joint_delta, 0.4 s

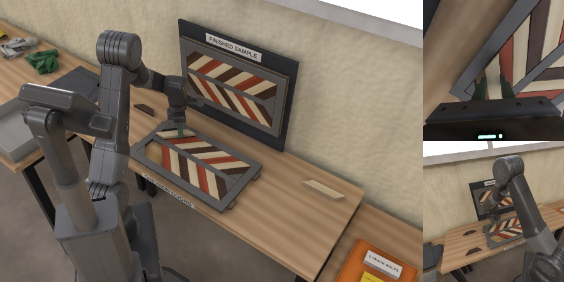R joints 28 42 90 0 48 66, 459 -284 46, 0 0 -100, -100 8 0, 30. Torso joints 478. Base. Camera -690 -170 1124, 70 -15 -70, -21 -98 -1

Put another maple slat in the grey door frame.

R501510502500489504490 B500500500
